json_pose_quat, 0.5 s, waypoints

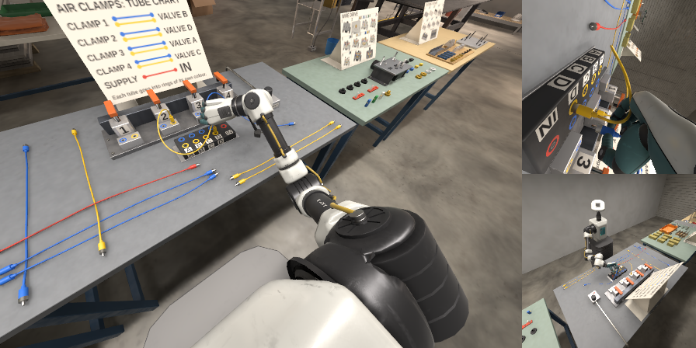R 649 -232 92, 90 13 -42, -13 99 3, 1, tips 18 34 106, 19 56 108, 7 45 62, -10 43 56, -22 42 50. Base. Camera 102 -50 503, 43 -38 -82, -59 -80 6
{"arm": {"position": [0.649, -0.232, 0.092], "rotation": [0.535, -0.047, 0.842, 0.049], "gripper": 0.001, "thumb": [0.018, 0.034, 0.106], "index": [0.019, 0.056, 0.108], "middle": [0.007, 0.045, 0.062], "ring": [-0.010, 0.043, 0.056], "little": [-0.022, 0.042, 0.050]}, "base": [0.000, 0.000, 0.000]}

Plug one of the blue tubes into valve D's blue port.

{"arm": {"position": [0.652, -0.237, 0.076], "rotation": [0.549, -0.055, 0.833, 0.038], "gripper": 0.000, "thumb": [0.019, 0.045, 0.101], "index": [0.021, 0.046, 0.103], "middle": [0.007, 0.046, 0.062], "ring": [-0.010, 0.044, 0.055]}}
